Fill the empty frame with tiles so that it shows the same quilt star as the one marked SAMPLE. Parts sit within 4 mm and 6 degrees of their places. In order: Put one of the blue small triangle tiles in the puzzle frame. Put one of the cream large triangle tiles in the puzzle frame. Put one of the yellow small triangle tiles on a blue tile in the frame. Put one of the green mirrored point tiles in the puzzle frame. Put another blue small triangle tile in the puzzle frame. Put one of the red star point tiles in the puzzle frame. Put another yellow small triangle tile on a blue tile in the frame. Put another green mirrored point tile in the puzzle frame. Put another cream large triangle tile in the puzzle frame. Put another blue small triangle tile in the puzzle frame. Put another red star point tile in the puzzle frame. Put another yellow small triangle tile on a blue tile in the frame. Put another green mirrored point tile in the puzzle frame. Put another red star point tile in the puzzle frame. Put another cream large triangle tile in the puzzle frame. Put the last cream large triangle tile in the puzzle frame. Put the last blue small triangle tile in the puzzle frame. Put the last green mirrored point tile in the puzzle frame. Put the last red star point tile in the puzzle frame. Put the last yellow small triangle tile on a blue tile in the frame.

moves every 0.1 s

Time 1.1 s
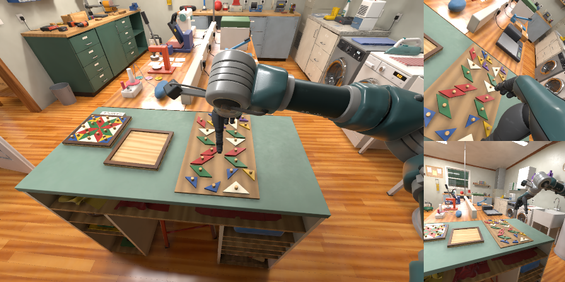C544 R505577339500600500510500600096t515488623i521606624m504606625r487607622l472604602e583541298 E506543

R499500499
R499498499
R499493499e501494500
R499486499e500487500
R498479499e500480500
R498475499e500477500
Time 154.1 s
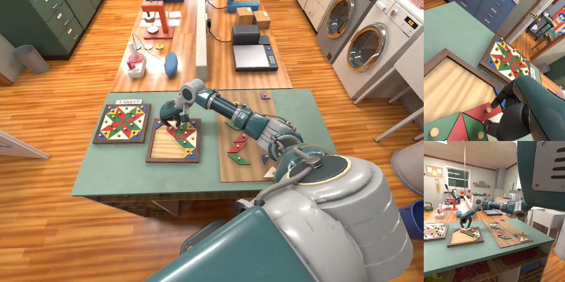C561 R456655358498600501400498505012t515528624i515566625m507544572r490541565l478539559e548610314 E468560

R540499488500505499500i500499500r500499501
R549499485500506500500m500500502r500499501
R555499483499507500500
R558500482499508500500m500500501
R558500482500508499500
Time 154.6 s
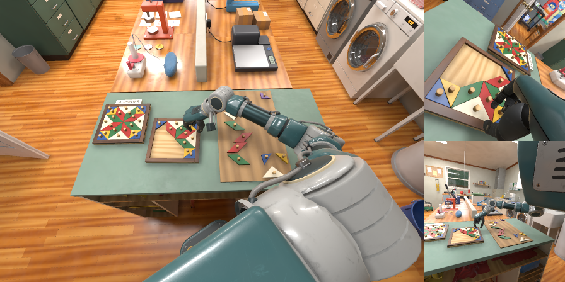C561 R481655352498600501401498517012t515528624i515565625m506544574r490540566l479539560e572606306 E468560

R558500482500507499500
R559499483500507499500e554460481
R559499483499508499500
R557499483499508499500
R550499484500506500500
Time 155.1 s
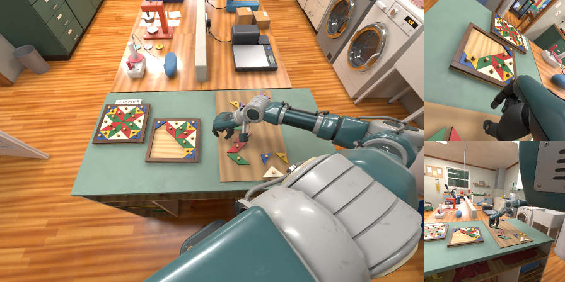C561 R510655344499600500405499530012t515528624i515565625m506544574r490540566l479539560e598586296 E468560

R544499486500505500500e524425507
R539500487500505499500e508409527
R537500488499505499500e488404540
R537500488499505500500
R540499488500506500500
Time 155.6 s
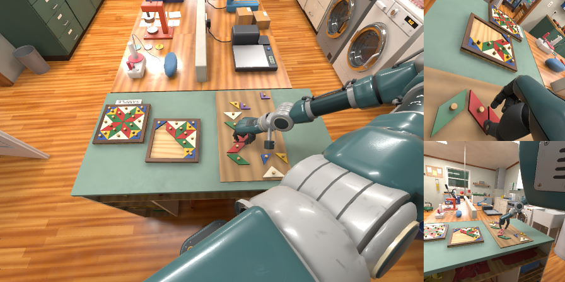C561 R531656339499600500408499538012t515528624i515565625m506544574r490540566l479539560e599545308 E468560

R546498484500506499500e482454513
R553498481500507499500e486466506
R558498481500507499500
R557499481500507499500
R551499483500507500500
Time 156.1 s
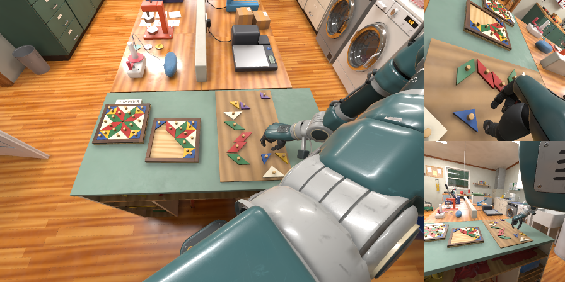C561 R558655331500600500413500549012t515528624i515565625m506544574r490540566l479539560e591527312 E468560

R544500485500506500500
R536502489500505499500
R527504491500503499500
R517505494500502499500
R509504495
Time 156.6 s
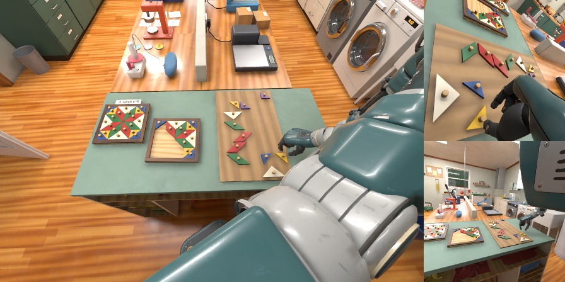C561 R573656328500600500417500555012t515528624i515565625m506544574r490540566l479539560e591527312 E468560

R503502498500501500500
hold
hold
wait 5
R499492499
R498483499
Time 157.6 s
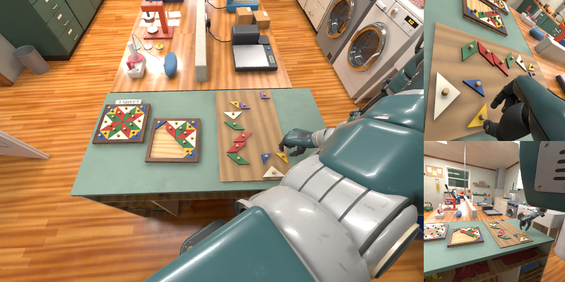C561 R573656327500600500417500556012t515528624i515565625m506544574r490540566l479539560e591527312 E468560

R498471500e482475507
R499463499
R499459499
R499462499
R499472499
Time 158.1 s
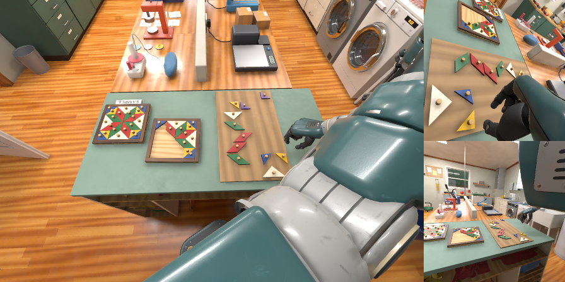C561 R573639328500600501417500556012t515528624i515565625m506544574r490540566l479539560e581511313 E468560

R500482499
R500492499
R500497498
hold
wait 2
R499500499
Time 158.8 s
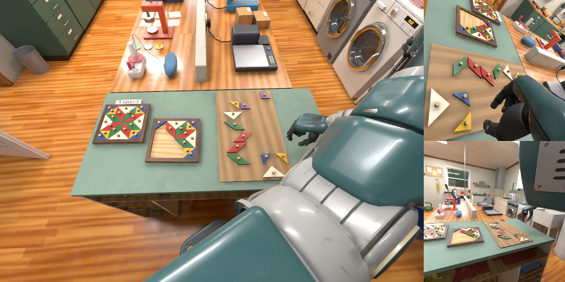C561 R573634327500600500417500556012t515528624i515565625m506544574r490540566l479539560e578507313 E468560

R497501499
R493504500499500501500
R488507500499501502500
R483509501498502503500
R477511501498502503500
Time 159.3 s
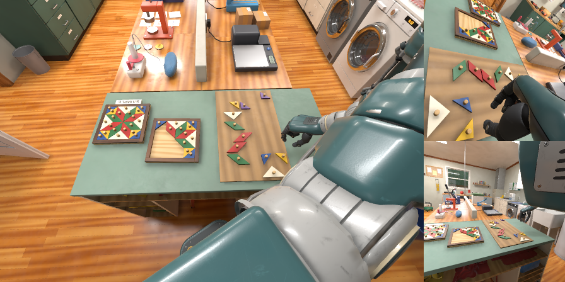C561 R568637328497600498418499557012t515528624i515565625m506544574r490540566l479539560e580509313 E468560

R473512502497502503500
R468514502497502504500
R465514502496503504500
R462513501495503503500
R461511501494502502500e512517499
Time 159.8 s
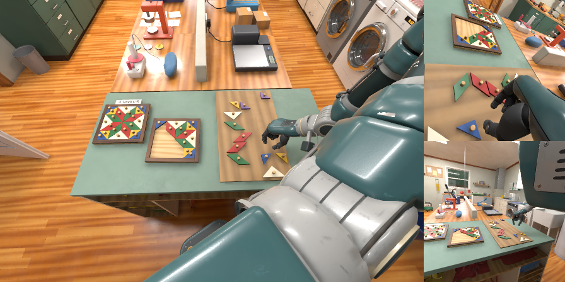C561 R551644329491599490420499560012t515528624i515565625m506544574r490540566l479539560e584516314 E468560

R461509501493502500500e512517498
R463507500492501499500e511517499
R466504499491501497500e508515500
R469502497491500495500e507514500
R472499496491500493500e505512501
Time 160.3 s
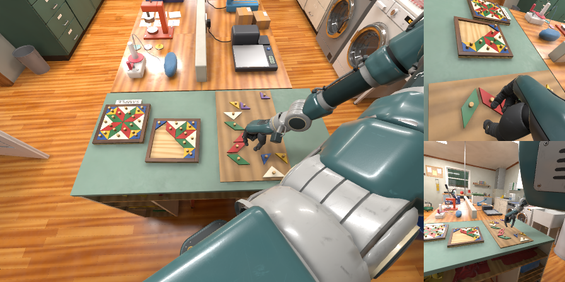C561 R534647329496597476421512560012t515528624i515565625m506544574r490540566l479539560e590524313 E468560

R476496495491500492500e504510501
R480493493491500490500e503510501
R483491493491499488500e505511500
R487489492492498488500e504513500
R490487493493496488500e507517498
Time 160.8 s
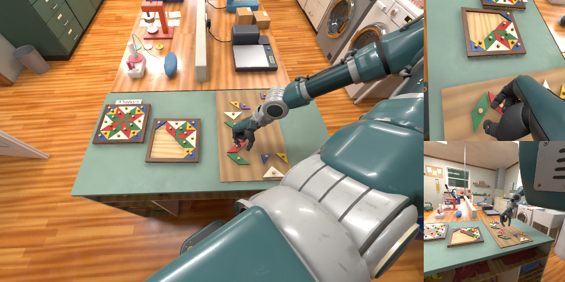C561 R527643326514591461425535556012t515528624i515565625m506544574r490540566l479539560e592530313 E468560

R491486494494495489500e513526494
R491484497496493493500e517538489
R491485499498492498500e523547482
R492485502501492502500e522552476
R495488504502493505500e520555473
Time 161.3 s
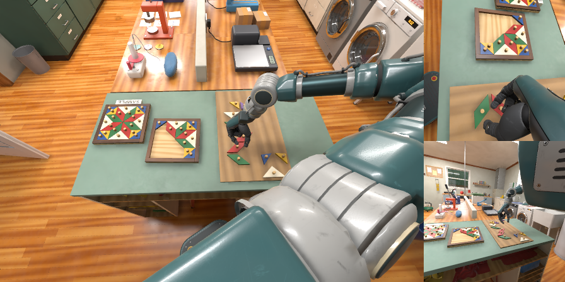C561 R524635326525589461421542545012t515528624i515565625m506544574r490540566l479539560e600548307 E468560

R499488505502495506500e517554469
R506490505502496506500e513555465
R511490504502497505500e509553463
R516492503502499505500e505549462
R520493501502500504500e501546461
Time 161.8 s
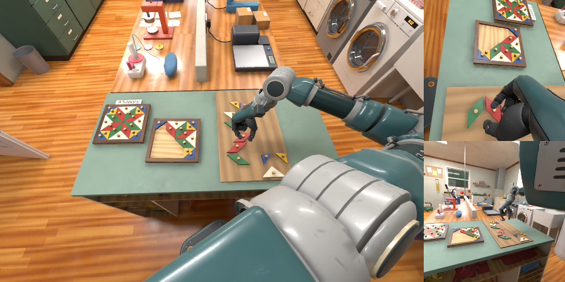C561 R528631329517592465415532542012t515528624i515565625m506544574r490540566l479539560e606575290 E468560

R525496498501501503500e498544460
R527497495501501503500e494541460
R529499494501502503500e492537461
R530500494502502503500e489533462
R531501494503502503500e487530464
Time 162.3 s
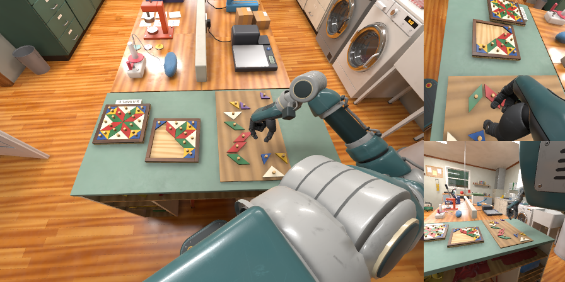C560 R542630328510594467415525546012t515528624i515565625m506544574r490540566l479539560e603595270 E468560

R531502495505501504500e486526465
R531503497507501504500e486523467
R531504499509502504500e485520470
R531504500510502504500e484518472
R530504499510502503500e485516475
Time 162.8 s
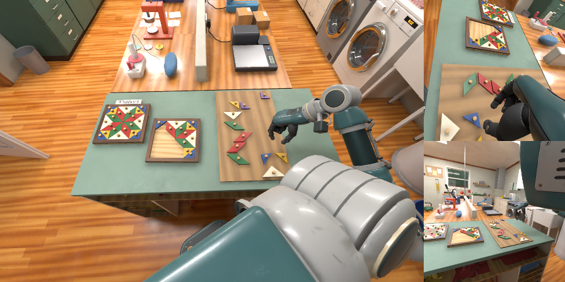C560 R558632328501598481415511551012t515528624i515565625m506544574r490540566l479539560e596607253 E468560

R529504499511502502500e486513478
R527505499510502500500e487510481
R524504499509502500500e488508484
R520504498508502499500e490506488
R516503498506501499500e493505490
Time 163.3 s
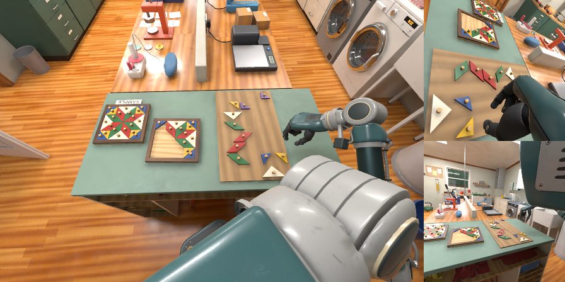C560 R571634328499600497417501555012t515528624i515565625m506544574r490540566l479539560e589612243 E468560

R511502498504501499500e495503494
R506501499
hold
R499500500501500500500
hold
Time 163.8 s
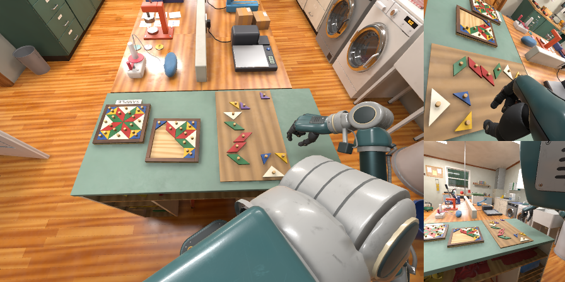C560 R573635328500600500417500556012t515528624i515565625m506544574r490540566l479539560e588613241 E468560

R499500499
hold
hold
R499502500
R499505500
R498510500
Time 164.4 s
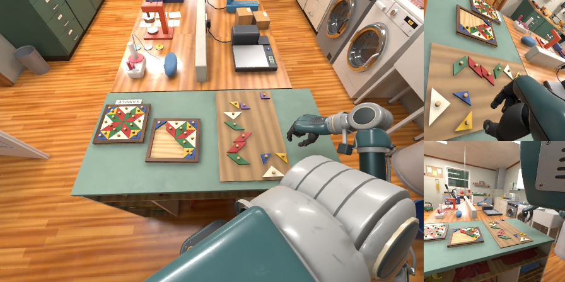C560 R573636328500600500417500555012t515528624i515565625m506544574r490540566l479539560e587613241 E468560

R499516499
R499524499500500499500
R499530500
R499533500
R499532500
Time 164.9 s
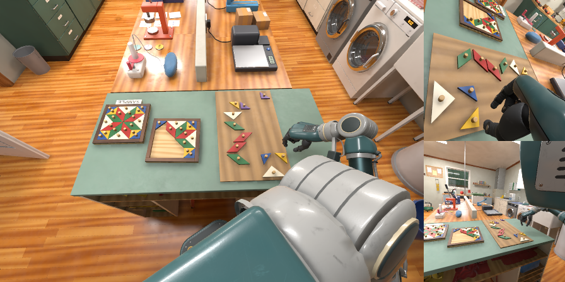C560 R573648328500600500417500555012t515528624i515565625m506544574r490540566l479539560e584615239 E468560

R499526499
R499519499
R499512500
R499507500
hold
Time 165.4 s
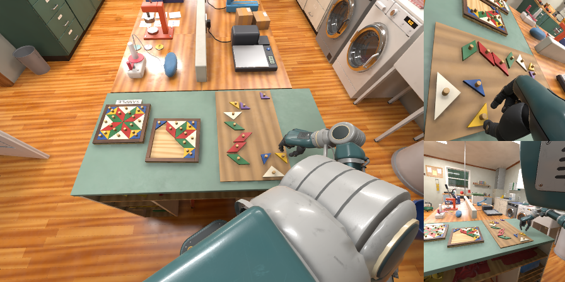C560 R573657328500600500417500555012t515528624i515565625m506544574r490540566l479539560e582617238 E468560

hold
hold
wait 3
R500500500
hold
hold
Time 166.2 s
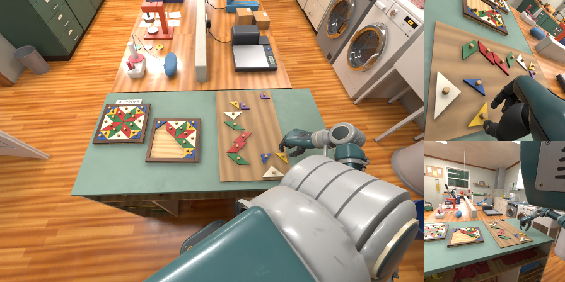C560 R574658328500600500417500555012t515528624i515565625m506544574r490540566l479539560e582617238 E468560

hold
R498505500
R498511500
R498515500
R498514500t500503500i500498500
R499511500t500505500i500496500
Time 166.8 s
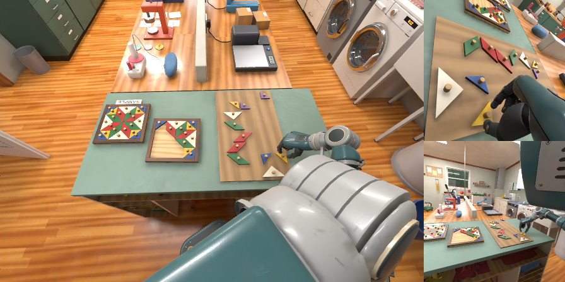C560 R573663328500600500417500555011t515528624i515565625m506544574r490540566l479539560e580618238 E468560

R499507500t500505500i500495500
Rt500505500i500495500
Rt500504500i500495500
Rt500504500i501495500
Rt500501500i500498500
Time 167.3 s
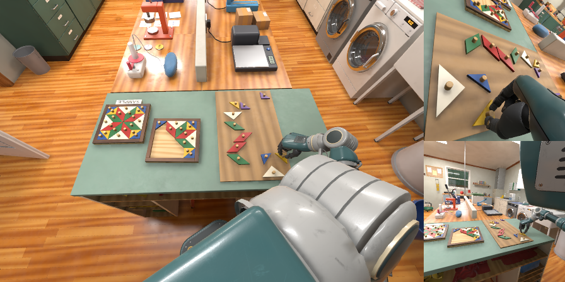C560 R573664328500600500417500555002t515534625i516559626m506544574r490540566l479539560e580618238 E468560

Rt501504498i501496498m500500499r500500499l500500499
R499497500m500500497r500500497l500500498
R499491500t501506498i501494498l501500497
R498484500t500506499m500500497r500500497
R495479501500501500500m500500497r500501498l501501498e502500502
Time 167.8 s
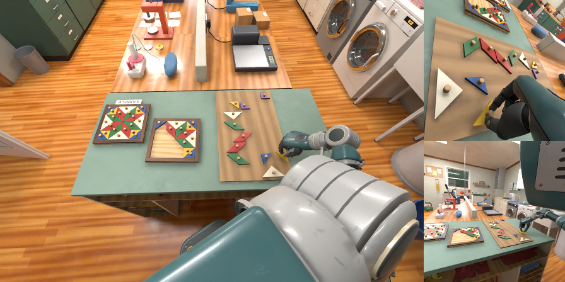C560 R573660328500600500417500556001t515535624i516558625m506544571r490540562l479539557e581618238 E468560

R490480502500503500500
R483485504500505500500
R473491507500508500500
R464496510500511500500
R454500513500514500500
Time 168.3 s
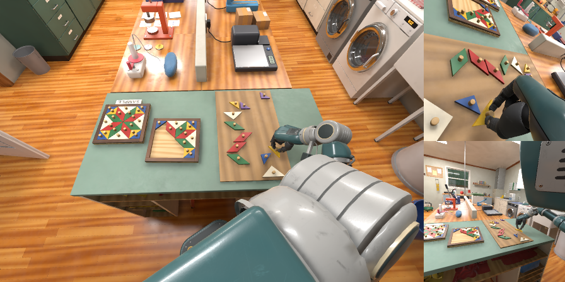C560 R561655331500600500425500566001t515535624i516558625m506544569r491541562l479540556e577620238 E468560

R447501515500517499500
R442501516500519499500e475515507
R441500516500519500500e481511509
R441500516501518500500e489507513
R441500516501518500500e485510518
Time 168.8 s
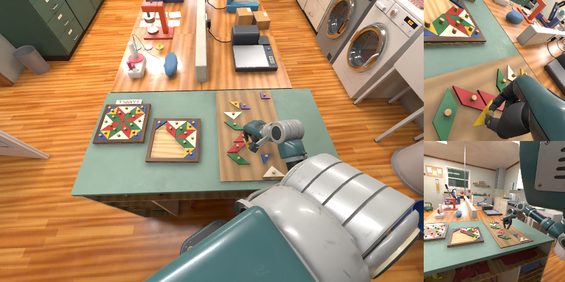C560 R533655339501600499449501586001t515535624i516558625m506544569r491541562l479540556e566627242 E468560

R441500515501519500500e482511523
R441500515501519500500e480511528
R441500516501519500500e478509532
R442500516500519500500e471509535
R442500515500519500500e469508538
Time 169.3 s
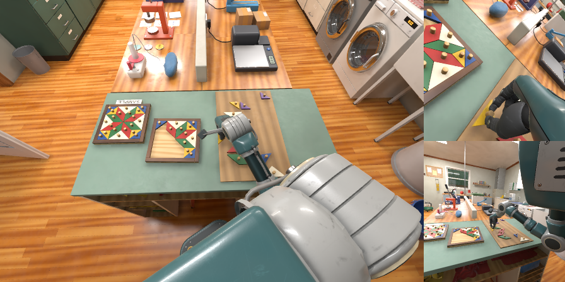C560 R504655347501600499479501598001t515535624i516558625m506544569r491541562l479540556e555632256 E468560

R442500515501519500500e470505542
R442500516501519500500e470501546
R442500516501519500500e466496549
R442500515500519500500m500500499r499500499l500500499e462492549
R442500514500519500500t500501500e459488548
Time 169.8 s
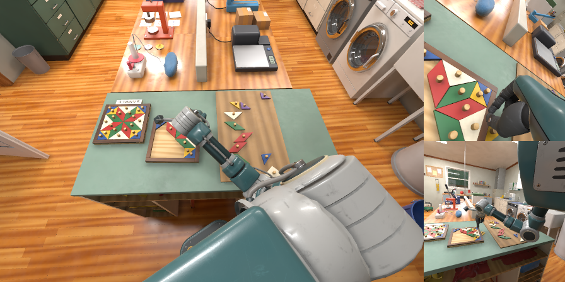C560 R475656355501600499512501599000t515540623i517553624m506544568r490541561l479540555e538632278 E468560

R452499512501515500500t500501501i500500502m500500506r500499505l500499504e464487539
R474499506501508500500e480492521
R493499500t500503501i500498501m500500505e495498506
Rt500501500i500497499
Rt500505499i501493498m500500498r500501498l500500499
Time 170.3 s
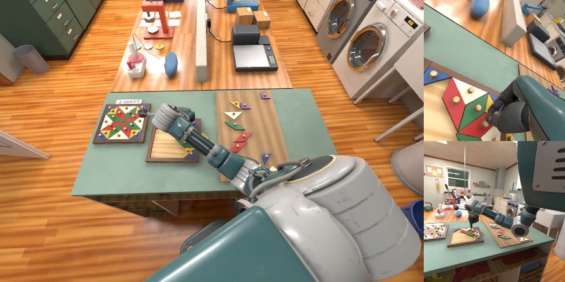C560 R466655357501600500522500597000t515540625i516553626m506544574r490540566l479539560e528629288 E468560

Rt500505498i501493498m500500497r500500497l500500498
Rr500500498
R501499498t500503499i500497499
R503499498500499500500t500496500i499505500m500500501r500500501l500500501e508498505
R508499496500497500500t500490500i498513501m500500503r500500502e515499504
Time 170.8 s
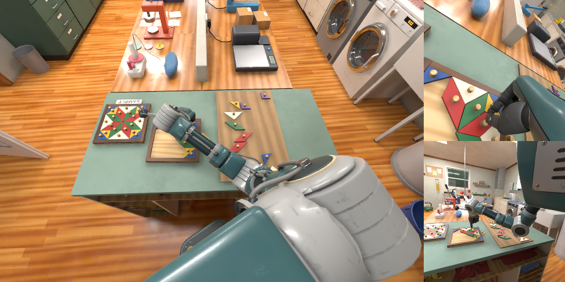C560 R467655357501600500521500598000t515538625i517552626m506544572r490540564l479539558e530629289 E468560

R513499495500495500500t500489500i498514500l500500502e520500501
R521500492500493500500i499511499
R528499491500491500500
R532499490500490500500
R532499490500489501500
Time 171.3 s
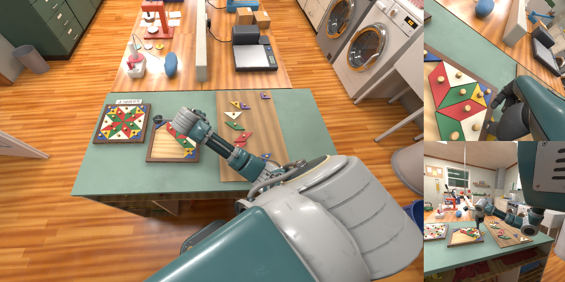C560 R479655353501600500507500600011t515528625i515565625m506544574r490540566l478539560e544629287 E468560

R528502491500490501500
R523506492500492500500
R515508494500495500500
R509509495500497500500
R504506497
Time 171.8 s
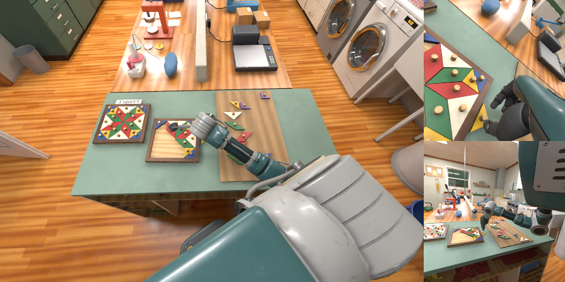C560 R488658351500600500496500600011t515528625i515565625m506544574r490540566l479539560e558627282 E468560

hold
hold
R500500499
hold
hold
R500500498
hold
hold
R500499499
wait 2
R500503499
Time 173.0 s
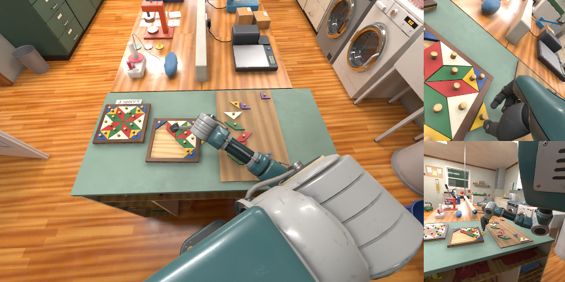C560 R488659351500600500497500600011t515528625i515565625m506544574r490540566l479539560e559627282 E468560

R500509499
R500514498
R500514498t500503500i500499500
R500512498t500507500i500495500
R500508499e503498501
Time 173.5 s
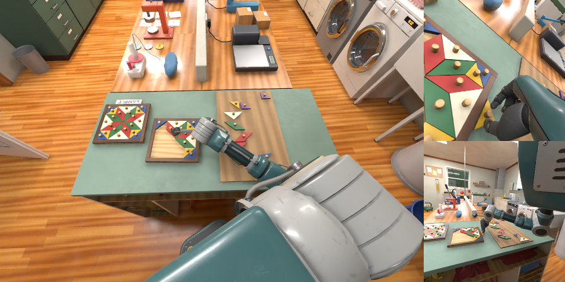C560 R488665351500600500497500600008t515531625i515564626m506544574r490540566l479539560e559627280 E468560

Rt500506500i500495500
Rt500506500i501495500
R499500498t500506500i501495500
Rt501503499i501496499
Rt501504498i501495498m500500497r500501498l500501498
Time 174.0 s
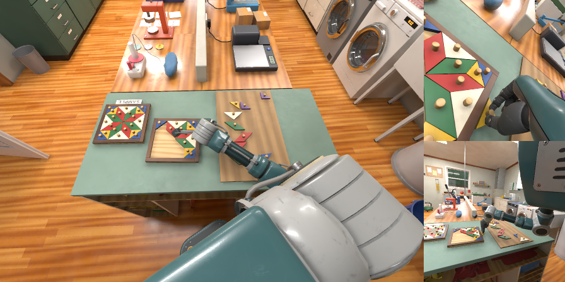C560 R488666351500600500497500600000t515536625i516560626m506544574r490540566l479539560e560627281 E468560

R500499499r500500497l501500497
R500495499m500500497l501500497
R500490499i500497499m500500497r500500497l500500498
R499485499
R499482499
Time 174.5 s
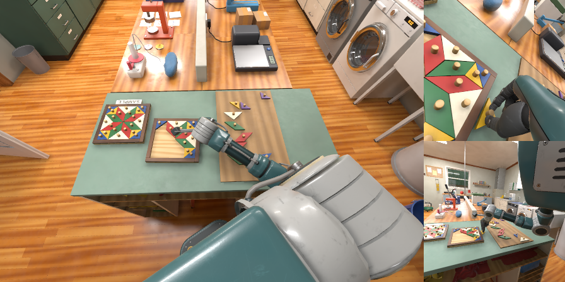C560 R488663351500600500497500600001t515536625i516559626m506544570r491540562l479539556e560627281 E468560

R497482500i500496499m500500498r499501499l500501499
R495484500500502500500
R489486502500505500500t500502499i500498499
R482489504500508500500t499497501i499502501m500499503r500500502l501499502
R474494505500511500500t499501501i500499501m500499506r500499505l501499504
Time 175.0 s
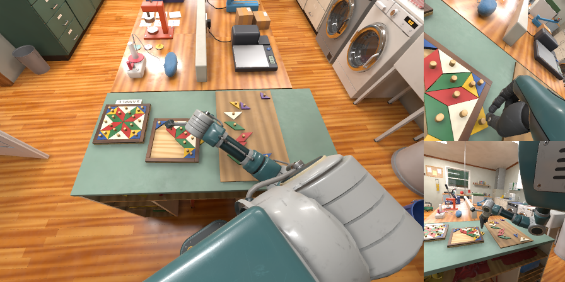C560 R484655352500600500502500600000t516540623i516555624m506544569r490541561l478540556e553628284 E468560

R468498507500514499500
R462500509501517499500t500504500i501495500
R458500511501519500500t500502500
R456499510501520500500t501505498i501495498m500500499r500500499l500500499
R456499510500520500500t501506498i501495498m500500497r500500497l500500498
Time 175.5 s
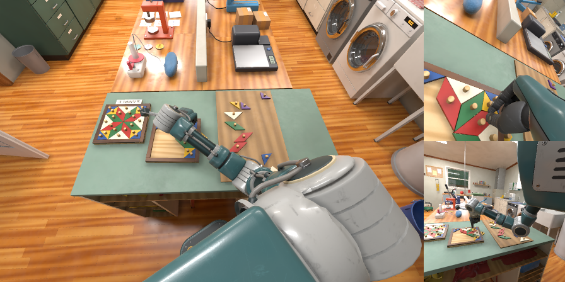C561 R466655357500600500531500595000t515541625i517553626m506543574r490540565l479539559e526629288 E468560

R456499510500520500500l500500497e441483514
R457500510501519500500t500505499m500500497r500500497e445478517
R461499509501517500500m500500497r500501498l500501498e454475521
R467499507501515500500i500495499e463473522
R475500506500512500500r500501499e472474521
